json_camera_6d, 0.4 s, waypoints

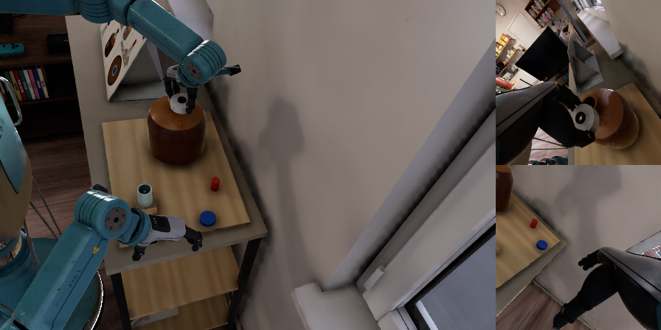R -169 173 861, -14 64 76, 93 -18 32, 96, tips 15 -12 123, 21 106 124, 4 106 125. L -168 -162 1059, -14 64 76, 62 65 -44, 50, tips 15 -14 124, 24 -80 126, 6 -79 126. Camera 955, 14 -64 -76
{"right": {"position": [-0.169, 0.173, 0.861], "rotation": [-0.340, -0.750, 0.568, 0.930, -0.176, 0.324], "gripper": 0.096, "thumb": [0.015, -0.012, 0.123], "index": [0.021, 0.106, 0.124], "middle": [0.004, 0.106, 0.125]}, "left": {"position": [-0.168, -0.162, 1.059], "rotation": [0.772, -0.407, 0.487, 0.619, 0.652, -0.437], "gripper": 0.050, "thumb": [0.015, -0.014, 0.124], "index": [0.024, -0.080, 0.126], "middle": [0.006, -0.079, 0.126]}}

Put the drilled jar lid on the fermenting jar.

{"right": {"position": [-0.169, 0.174, 0.861], "rotation": [-0.340, -0.749, 0.568, 0.929, -0.176, 0.324], "gripper": 0.096, "thumb": [0.015, -0.012, 0.123], "index": [0.021, 0.106, 0.124], "middle": [0.004, 0.106, 0.125]}, "left": {"position": [-0.181, -0.206, 1.082], "rotation": [0.518, -0.605, 0.605, 0.844, 0.475, -0.249], "gripper": 0.035, "thumb": [0.018, -0.046, 0.116], "index": [0.023, -0.066, 0.124], "middle": [0.006, -0.061, 0.121]}}
